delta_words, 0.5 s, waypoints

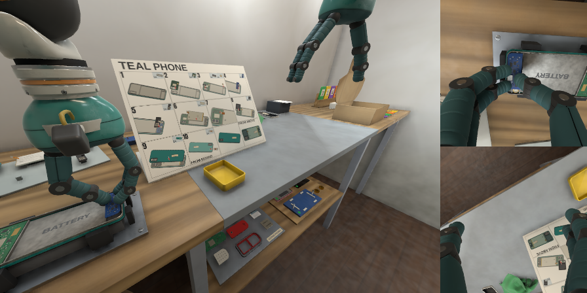R 227 -6 344, 0 100 0, -99 0 -13, 126, tips 0 -75 146, 12 74 147, -12 74 147. L -173 166 177, 0 100 1, -83 0 -55, 2, tips 0 9 144, 12 -11 146, -12 -10 146. Base. Camera 226, 0 43 90, 100 0 0

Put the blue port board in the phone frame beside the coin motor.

R right 0 L down 6 away 1 cw 1 close 2t500499499i500501500m500502500 B500500500
